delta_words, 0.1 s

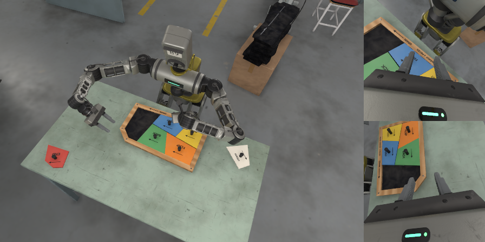R -304 1132 652, 69 69 -23, -32 0 -95, 50. L 64 1131 748, -14 70 70, 98 1 19, 50. Base. Camera 1293, 6 85 52, 100 -7 0

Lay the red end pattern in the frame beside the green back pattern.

R left 30 down 4 near 9 cw 9 L right 11 up 10 away 11 tipaway 1 ccw 3 B500500500
